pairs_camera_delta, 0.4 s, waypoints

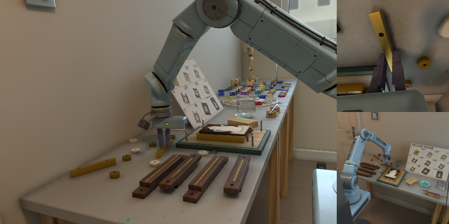R -16 100 894, 7 98 20, -94 0 33, 11. Base. Camera 304, -7 -98 -20

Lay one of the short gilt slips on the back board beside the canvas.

position x=+8 y=-59 z=-5 rotation rx=+0.1 ry=+0.2 rz=+0.1 grip=-11 | base forward=+0 left=+0 turn_left=+0.0
